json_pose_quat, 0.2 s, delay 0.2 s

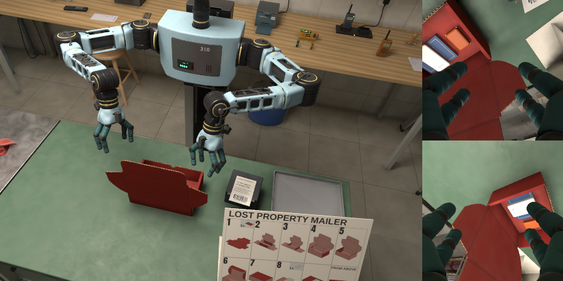R 507 -182 1048, 31 13 -94, -84 50 -21, 81, tips 19 -50 132, 19 47 132, -19 49 132, -19 -48 132. L 524 142 1046, 31 -4 -95, 52 84 13, 57, tips 19 37 131, 19 -37 131, -19 -37 131, -19 37 131. Base. Camera 1163 267 1882, -66 -12 -74, -23 97 5
{"right": {"position": [0.507, -0.182, 1.048], "rotation": [0.169, -0.500, 0.849, -0.024], "gripper": 0.081, "thumb": [0.019, -0.050, 0.132], "index": [0.019, 0.047, 0.132], "middle": [-0.019, 0.049, 0.132], "ring": [-0.019, -0.048, 0.132]}, "left": {"position": [0.524, 0.142, 1.046], "rotation": [0.154, 0.279, 0.948, 0.025], "gripper": 0.057, "thumb": [0.019, 0.037, 0.131], "index": [0.019, -0.037, 0.131], "middle": [-0.019, -0.037, 0.131], "ring": [-0.019, 0.037, 0.131]}, "base": [0.000, 0.000, 0.000]}

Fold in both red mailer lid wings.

{"right": {"position": [0.577, -0.162, 1.073], "rotation": [0.204, -0.695, 0.682, -0.103], "gripper": 0.060, "thumb": [0.019, -0.039, 0.131], "index": [0.019, 0.038, 0.131], "middle": [-0.019, 0.037, 0.131], "ring": [-0.019, -0.039, 0.131]}, "left": {"position": [0.557, 0.148, 1.069], "rotation": [0.193, 0.577, 0.789, 0.083], "gripper": 0.058, "thumb": [0.019, 0.036, 0.131]}}
